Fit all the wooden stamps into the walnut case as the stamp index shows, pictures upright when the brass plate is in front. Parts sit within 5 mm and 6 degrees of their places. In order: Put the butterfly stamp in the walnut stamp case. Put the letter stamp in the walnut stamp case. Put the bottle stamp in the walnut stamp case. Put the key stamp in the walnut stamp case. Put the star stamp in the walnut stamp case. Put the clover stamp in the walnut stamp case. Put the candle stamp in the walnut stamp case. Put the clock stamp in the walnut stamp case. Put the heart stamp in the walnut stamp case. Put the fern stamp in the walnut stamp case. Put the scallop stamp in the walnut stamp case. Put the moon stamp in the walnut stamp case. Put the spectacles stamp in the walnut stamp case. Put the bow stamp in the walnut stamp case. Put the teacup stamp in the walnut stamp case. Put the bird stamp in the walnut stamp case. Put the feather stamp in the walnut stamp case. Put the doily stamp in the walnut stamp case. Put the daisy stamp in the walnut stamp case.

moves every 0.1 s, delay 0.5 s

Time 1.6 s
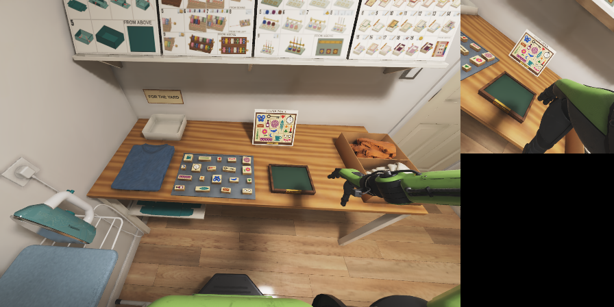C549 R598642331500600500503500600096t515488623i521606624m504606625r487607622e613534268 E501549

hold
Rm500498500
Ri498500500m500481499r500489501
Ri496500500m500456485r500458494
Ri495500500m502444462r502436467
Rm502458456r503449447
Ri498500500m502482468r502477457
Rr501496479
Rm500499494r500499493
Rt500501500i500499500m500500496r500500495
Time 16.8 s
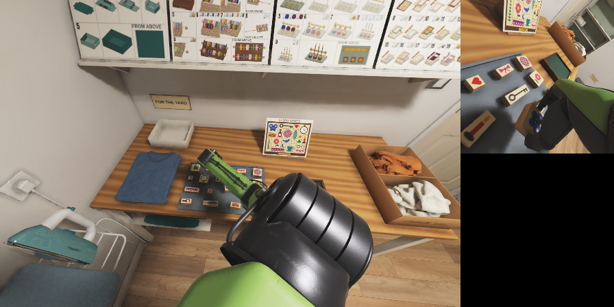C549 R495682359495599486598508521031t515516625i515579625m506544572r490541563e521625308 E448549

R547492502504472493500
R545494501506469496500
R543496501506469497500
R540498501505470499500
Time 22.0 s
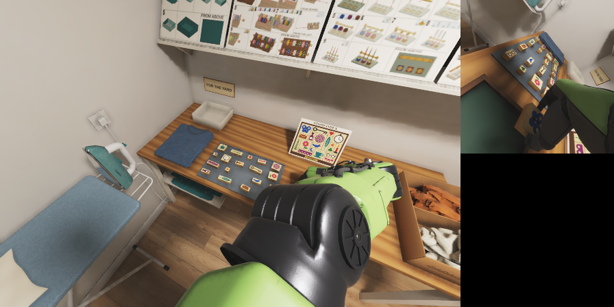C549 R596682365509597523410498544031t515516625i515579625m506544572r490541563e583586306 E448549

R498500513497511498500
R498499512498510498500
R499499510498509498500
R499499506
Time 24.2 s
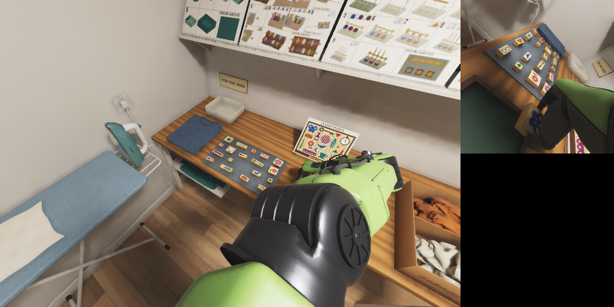C549 R595682373516598515421504561031t515516625i515579625m506544572r490541563e583583309 E448549

hold
hold
hold
hold
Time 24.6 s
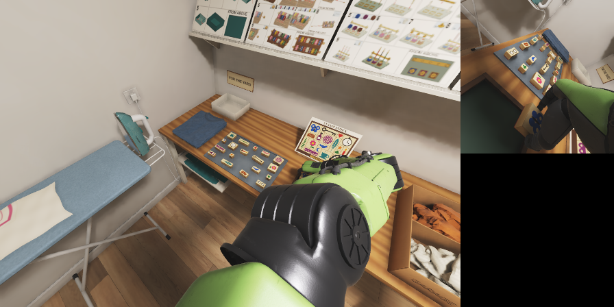C549 R595682372516598515421504561031t515516625i515579625m506544572r490541563e582583309 E448549

hold
R498504503502500499500
R498508505505501497500
R499510503505501497500
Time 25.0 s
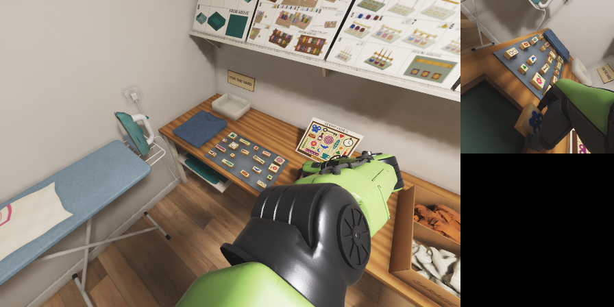C549 R595682372516598515421504561031t515516625i515579625m506544572r490541563e582583309 E448549

R500511500505500498500
R500512499505500498500
R499511498504500498500
R499509497503500499500
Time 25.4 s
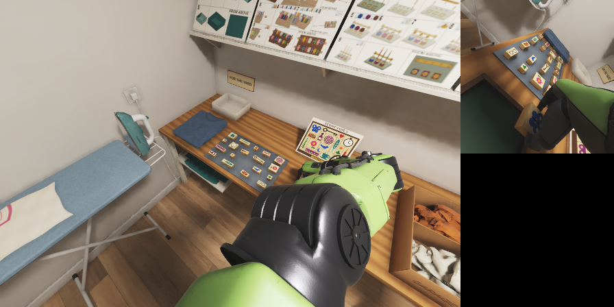C549 R595683373517597517421504561031t515516625i515579625m506544572r490541563e582585308 E448549

R500508497503500499500
R499507499503500499500
R499506500502500498500
R499505500502500499500
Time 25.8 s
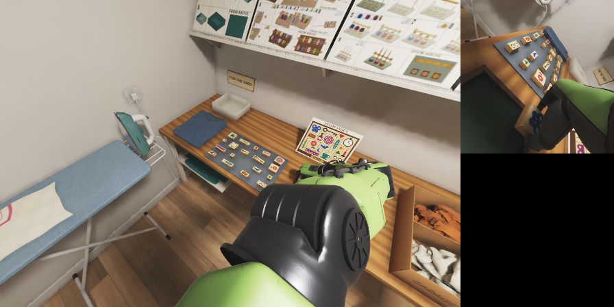C549 R595688374521595523421502562031t515516625i515579625m506544572r490541563e580590306 E448549

R499504500502500499500
hold
hold
hold
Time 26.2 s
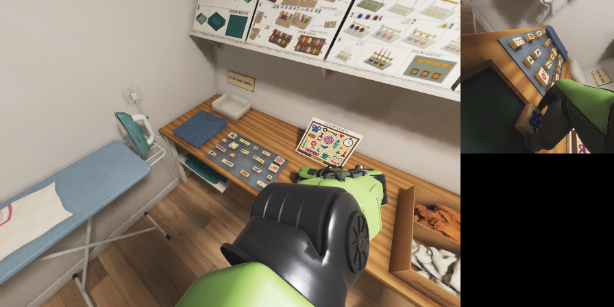C549 R594692373523593527421501562031t515516625i515579625m506544572r490541563e579594305 E448549

Rt500501500
Rt501500500i501500500
Rt500498500i500502500
Rt500497500i500503500
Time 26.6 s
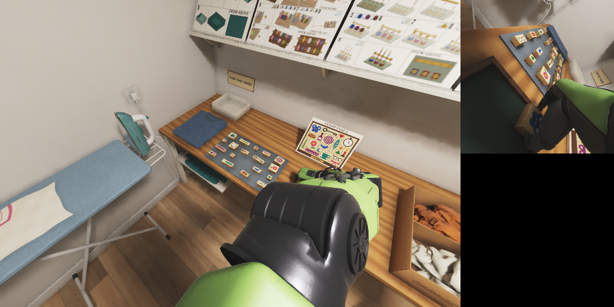C549 R594693373523593529421501562031t515515625i514578625m506544572r490541563e578595305 E448549

Ri500503500
Ri500503500
hold
R500500500i500502500
R500496500499500501500m500500501r500500501
R500487501496500502500i500499500m500500502r500500502
R495481502493499502500i500499500
R485481503491499502500
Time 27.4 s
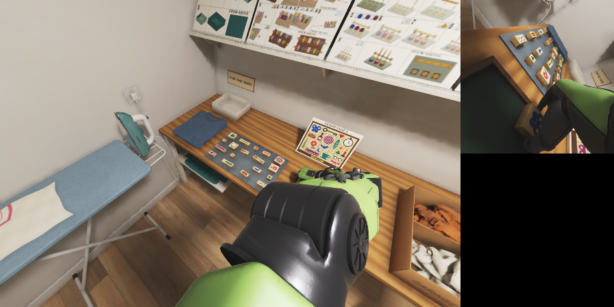C549 R594693373523593529421501562036t514512625i515582625m506544572r490541563e578595305 E448549

R472487504491501500500m500500501r500500501
R457494505493504497500
R447499505496506495500
R444499504500508495500
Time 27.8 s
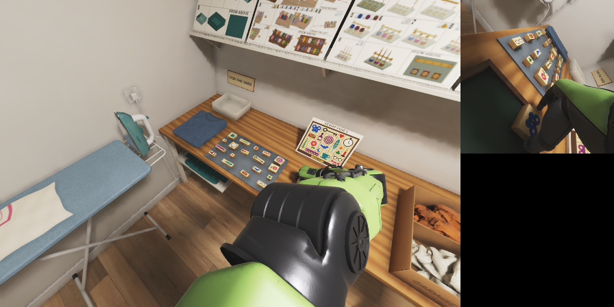C549 R593689374521595524421503561036t515512625i515582625m506544573r490540565e581590306 E448549

R445499502504508496500
R446499502506507498500
R450499502507505501500
R456499502507504502500
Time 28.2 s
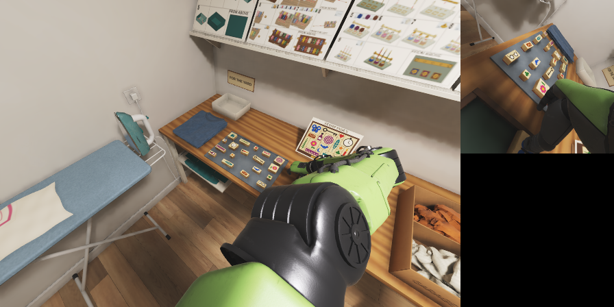C549 R577686375525596513424511564036t515512625i515582625m506544574r490540566e582578313 E448549

R462500502506504502500
R468500502505503501500
R478500502
hold
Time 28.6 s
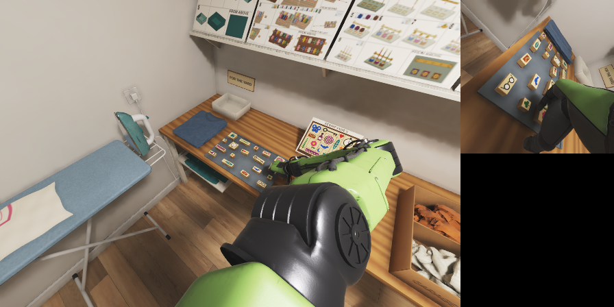C549 R552685377530594518432508573036t515512625i515582625m506544574r490540566e581579314 E448549

R499500500500500501500
R500500500
hold
B504500505
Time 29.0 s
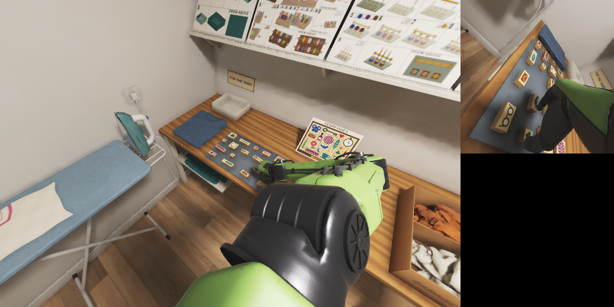C549 R541685378529593522435503576036t515512625i515582625m506544574r490540566e579588311 E448549

R500500500 B514500518
B524501532
R495501503500500499500 B528501536
B523500526
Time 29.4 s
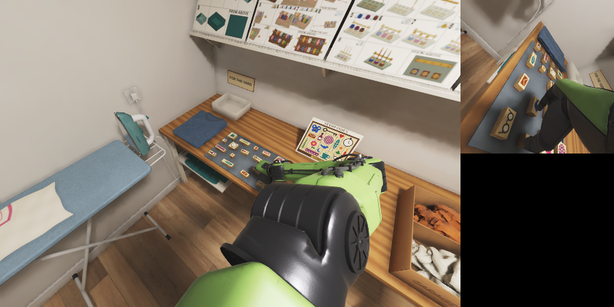C549 R540685378529593522435502576036t515512625i515582625m506544574r490540566e579588311 E448549

hold
R506498496
hold
R502499499
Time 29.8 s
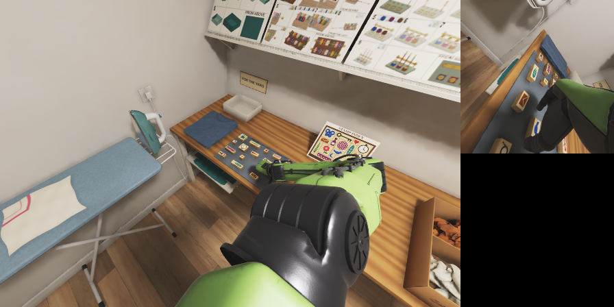C549 R540685378529593522435502576036t515512625i515582625m506544574r490540566e579588311 E448549

hold
hold
hold
hold
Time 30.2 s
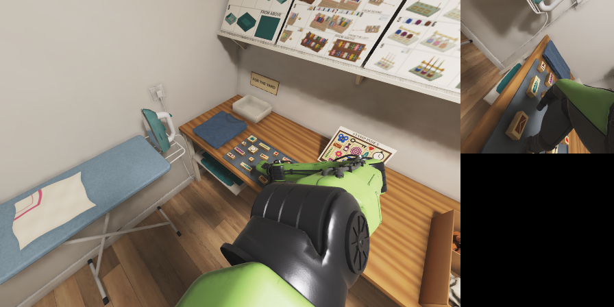C548 R539685378529593522435502576036t515512625i515582625m506544574r490540566e577588312 E448549

hold
hold
R499508502501500500500t500499500i500502500
R499515502
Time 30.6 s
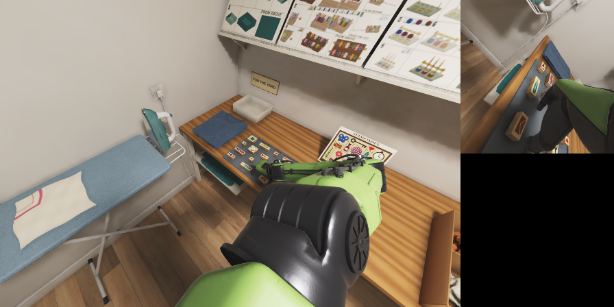C549 R540685378529593522435502576036t515512625i515582625m506544574r490540566e579588311 E448549

R500519501502500500500
R500519501
R499517501
R498513500
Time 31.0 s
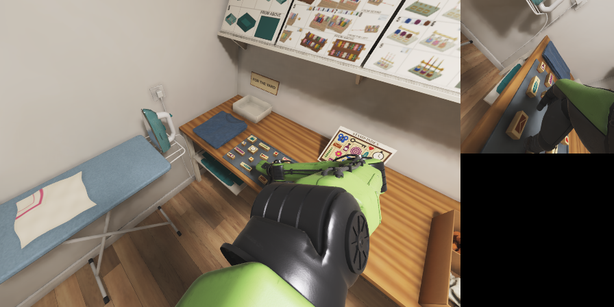C549 R540686378529593523435502576036t515512625i515582625m506544574r490540566e579590310 E448549

R499507500
hold
hold
hold
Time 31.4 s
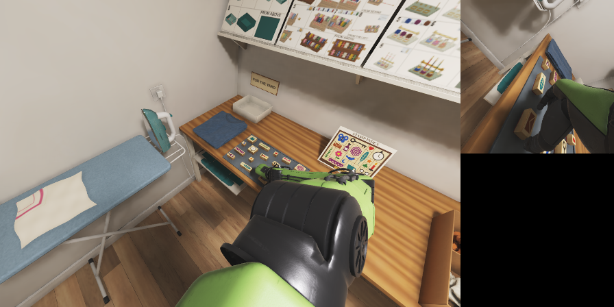C549 R540695378529593524435500576038t515511625i514584625m506544574r490540566e574600305 E448549

Rt500503500i500496500
Rt500504500i500495500
Ri500495500
Rt500504500i500495500
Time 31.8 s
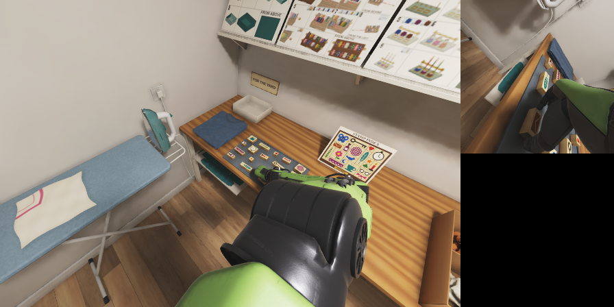C549 R540696378529593524435500576038t515511625i514583625m506544574r490540566e573602304 E448549

Ri500495500
Rt501499500i501499500
R500498500t501501500i501499500m500500499r500500499
R500491500m500500498r500500498
R501481500t500503500i500498500
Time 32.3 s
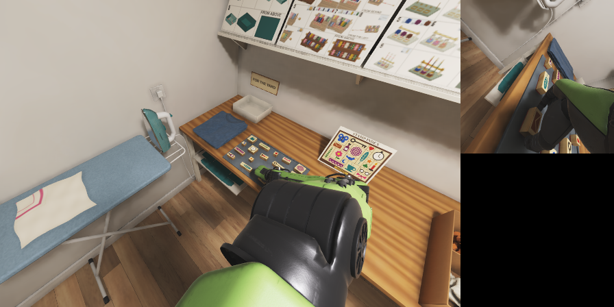C549 R540696378529593524435500576031t514514625i514578625m506544574r490540566e573602304 E448549

R504472500498498500500m500500498
R508468500497496499500r500500499
R517477499495491498500i500497500
R526488498493487498500
R531496498492485500500
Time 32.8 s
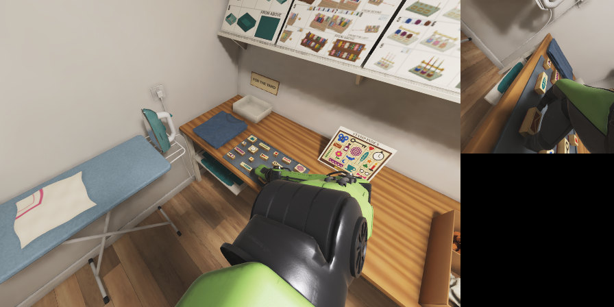C549 R541691379529593524435501576031t515514625i515578625m506544572r490540564e576597306 E448549

R530498498493484502500t500502499
R528499498495485503500
R525499497497487503500
R523499497499490503500
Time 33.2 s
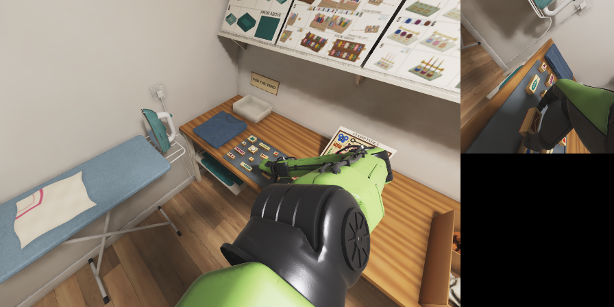C549 R549682378528594521424508565031t515514625i515578626m506544571r490541563e580578316 E448549

R519499497500492502500
R511499498
R504500499500499500500
hold
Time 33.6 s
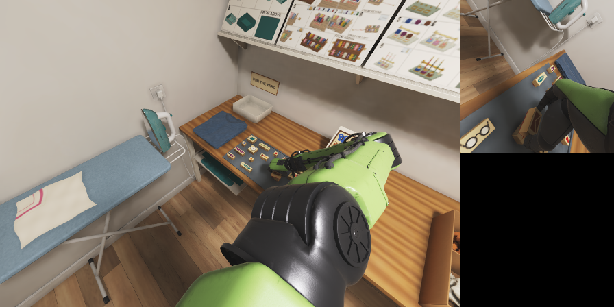C549 R560682377519596519412508547031t515514624i515577626m506544571r490541563e580574318 E448549

hold
B500500499
B500500490
B500500475
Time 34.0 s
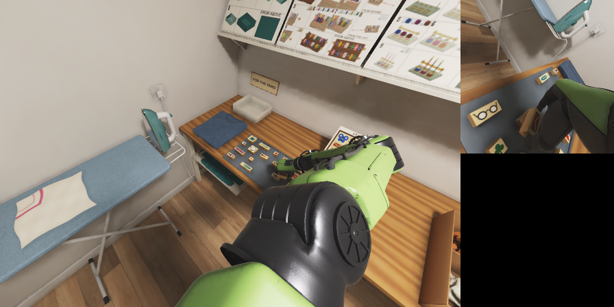C549 R564682376517596520409507542031t515514624i515577626m506544571r490540563e581575316 E448549

B500500457
R502500499 B500500444
B500500436
B500500435
R500499500 B500500439
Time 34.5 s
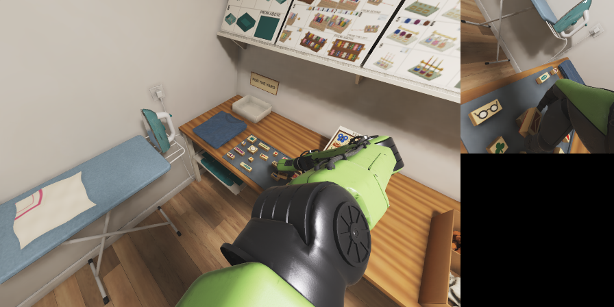C549 R565682376517596520409507542031t515514624i515577626m506544571r490540563e583575315 E448549

B499500448
B499500461
R499500500 B500500478
R498500500
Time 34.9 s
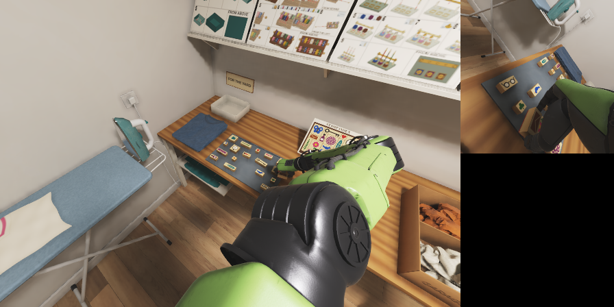C549 R565682376517596520409507542031t515514624i515577626m506544571r490540563e583575314 E448549

R497499501500499500500
hold
hold
R500500499
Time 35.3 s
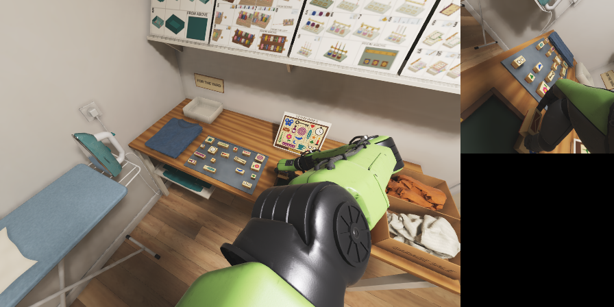C549 R565682377517596520409507542031t515514624i515577626m506544571r490540563e581575317 E448549

hold
hold
hold
R500503501503500501500
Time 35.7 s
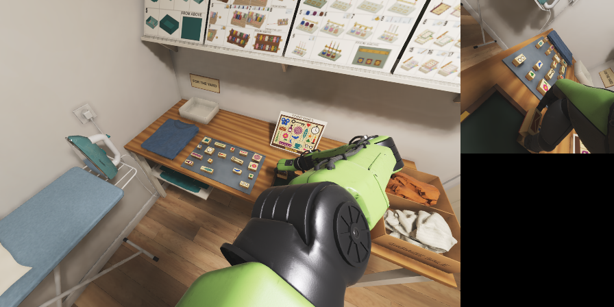C549 R565682377516596521409507541031t515514624i515577626m506544571r490540563e581575316 E448549

R501507502505500502500
R501510500506501502500
R500511499505501501500
R500511498505500501500
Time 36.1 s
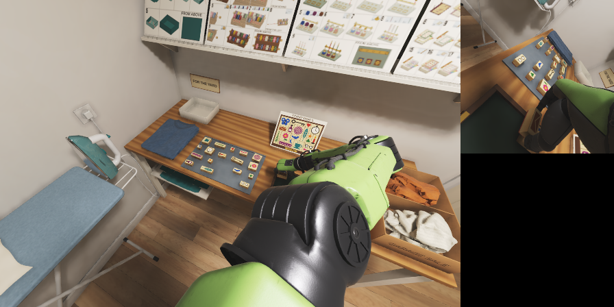C549 R564682377516596521409507541031t515514624i515577626m506544571r490540563e581575316 E448549

R500511499505500500500
R501510498504500500500
R501509498504500500500
R500508499503500500500
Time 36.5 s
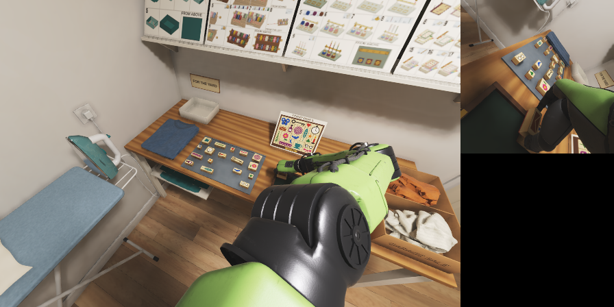C549 R564685377514595527409502542031t515514624i515577626m506544571r490540563e581582312 E448549

R500507500503500500500
R499506500503500500500
R499505500
R499502500501500500500
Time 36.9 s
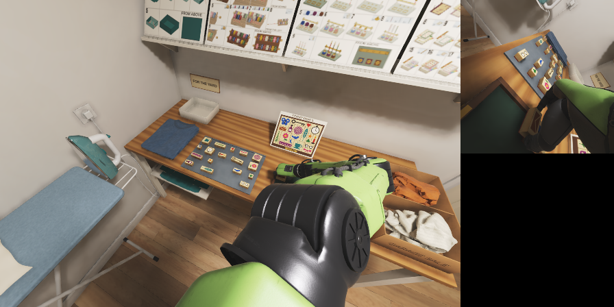C549 R565690377514593533409499542031t515514624i515577626m506544571r490540563e580588308 E448549

hold
hold
Rt500501500i500499500
Rt501500500i500499500
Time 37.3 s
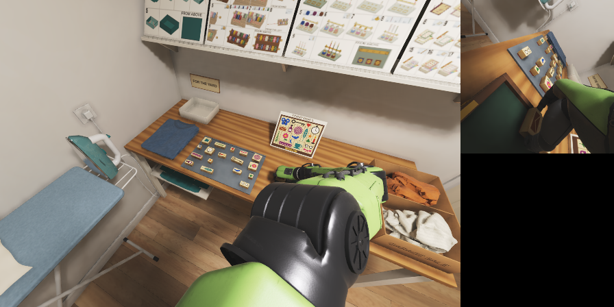C549 R565693377514592537409497542031t515514624i515577626m506544571r490540563e579592306 E448549

Rt500498500i500502500
Rt500497500i500503500
Rt500497500i500503500
Rt500499500i500503500m500500501r500500501
Rm500500502r500500502
hold
R500496500499500500500m500500502
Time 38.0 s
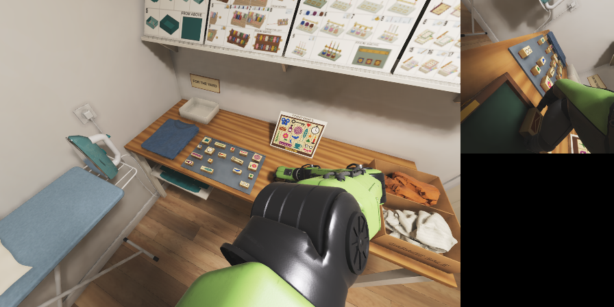C549 R564693377514592537409497542033t515513624i515578626m506544571r490540563e579593306 E448549

R500490501496500500500r500500501
R498483501494500500500
R496480501492500499500
R489484502493503498500
R479493501495509497500
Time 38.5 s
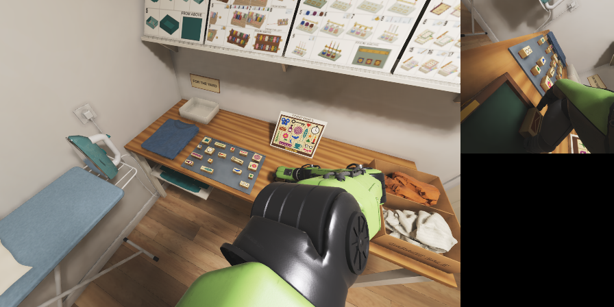C549 R565693377514592537409497542036t515511624i515582626m506544573r490540565e579592306 E448549

R473498499498513496500
R472499499500514496500
R473499499502513498500
R476499499503512500500
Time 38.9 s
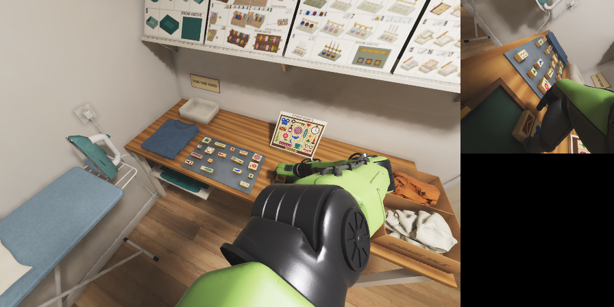C549 R562686377516595527410503543036t515511624i515582626m506544574r490540566e581581313 E448549

R480500499503510500500
R482500500503508500500
R488500500502505500500
R494500500
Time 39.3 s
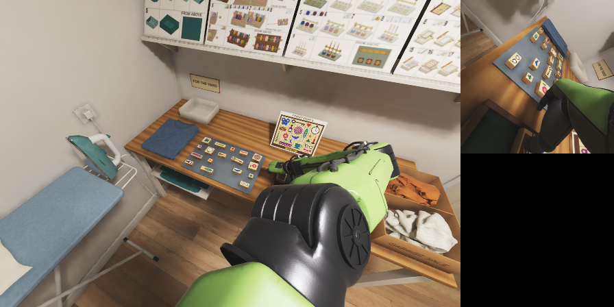C549 R553685377524594522419507558036t515511624i515582626m506544574r490540566e581579314 E448549

hold
hold
hold
R500500500 B503500503
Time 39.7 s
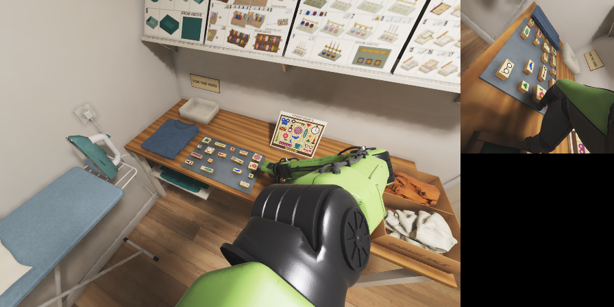C549 R544685377528593522428505569036t515511624i515582626m506544574r490540566e580584313 E448549

B512500512
B525501524
B538501537
R495501503 B549502547
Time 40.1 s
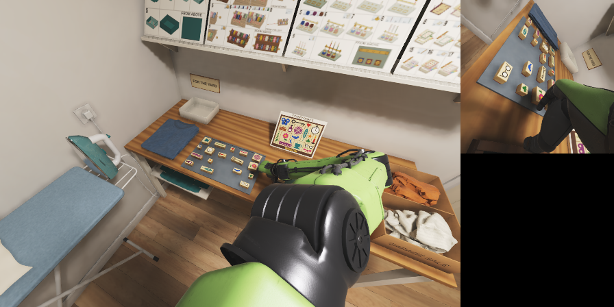C549 R543685377528593523429504570036t515511624i515582626m506544574r490540566e580584312 E448549

B557503554
R497499500500500500500 B562503558
B562503558
B561504557
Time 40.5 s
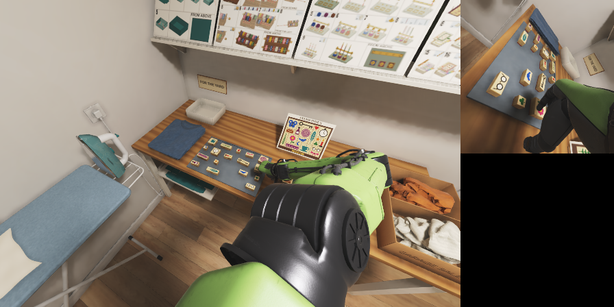C548 R543685378527593523428504570036t515511624i515582626m506544574r490540566e578584313 E448549

B556503553
B548502543
B537502534
R503499497 B525501523
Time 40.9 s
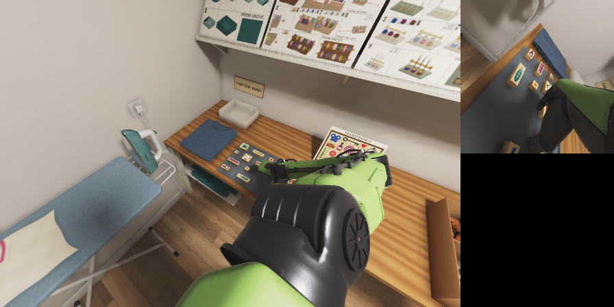C549 R543685377527593523428504570036t515511624i515582626m506544574r490540566e584584308 E448549

B512501509
hold
R503499499
hold
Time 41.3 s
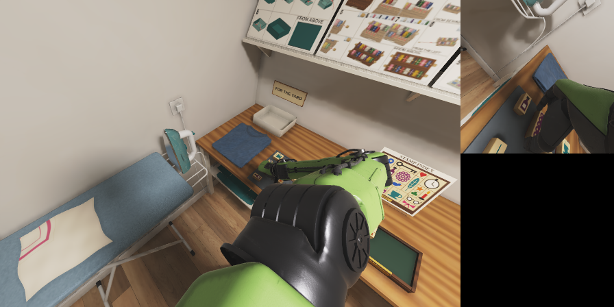C549 R544685376528593522429505570036t515511624i515582626m506544574r490540566e581584311 E448549

hold
hold
hold
hold
